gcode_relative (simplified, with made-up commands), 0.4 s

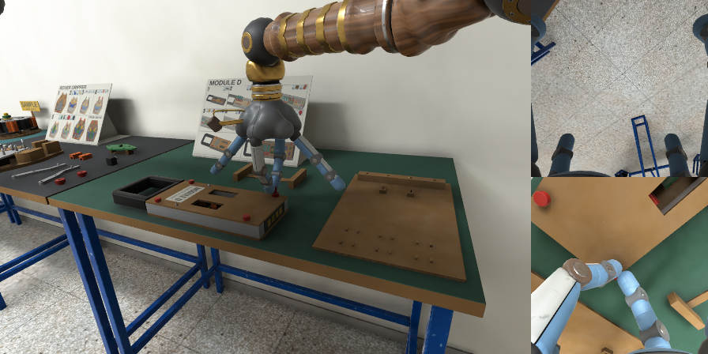R 526 -211 59, 0 0 -100, 100 -2 0, 0, tips 0 -10 179, 146 0 157, 0 10 179, -146 0 158. L 249 868 216, 0 0 -100, 0 -100 0, 195, tips 0 110 179, 110 0 179, 0 -110 179, -110 0 179. Base. Camera -25 -467 306, 84 41 -35, 42 -91 -6

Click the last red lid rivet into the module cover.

T1 G91 G1 X-0.4 Y-0.1 Z-9.4
T1 M100 (thumb) 0.0 7.3 -4.4
T1 M100 (index) -6.4 0.0 6.1
T1 M100 (middle) 0.0 -10.8 -6.9
T1 M100 (ring) 7.9 0.0 5.7
